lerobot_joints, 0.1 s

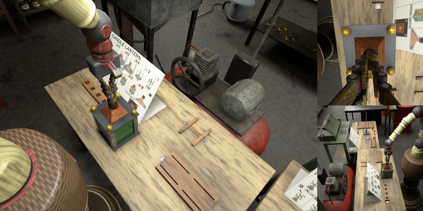R joints 1 -6 35 115 0 36 -80, 435 -8 293, 0 0 -100, 98 -19 0, 5. Torso joints 351. Camera 139 -424 863, 51 34 -79, 61 -79 6
{"j1.pos": 1.2, "j2.pos": -5.7, "j3.pos": 34.7, "j4.pos": 114.8, "j5.pos": -0.2, "j6.pos": 35.8, "j7.pos": -80.2, "grip.pos": 4, "t1.pos": 351.5}

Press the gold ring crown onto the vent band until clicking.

{"j1.pos": 1.1, "j2.pos": -5.8, "j3.pos": 34.7, "j4.pos": 114.8, "j5.pos": -0.2, "j6.pos": 35.8, "j7.pos": -80.1, "grip.pos": 0, "t1.pos": 351.5}
